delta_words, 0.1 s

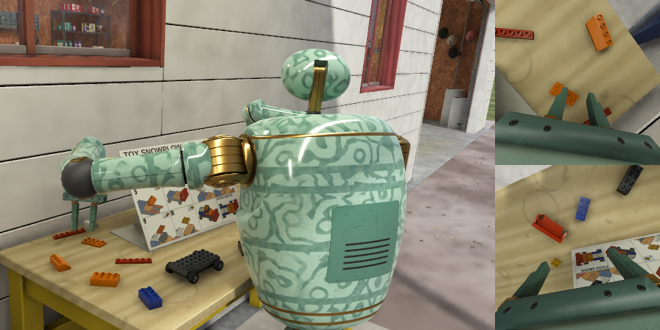R 45 420 1499, 0 100 1, -62 1 -78, 110. L -425 532 1244, 0 97 -23, -100 -1 -3, 36. Base. Camera 590, 2 25 97, 100 -8 0

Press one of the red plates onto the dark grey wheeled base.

R right 0 L left 26 up 2 away 17 tipaway 5 cw 18 tipright 1
